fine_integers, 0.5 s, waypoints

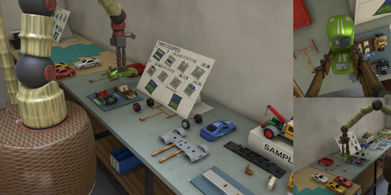R 545 323 129, 1 -1 -100, -23 -97 0, 45. Base. Camera -147 -896 647, 52 72 -46, 81 -58 1
54546,32302,12914,31151,-3677,116,4540,0,0,0

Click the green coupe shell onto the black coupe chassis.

45202,28579,13013,28300,-13463,27,2706,-5,-2,-1
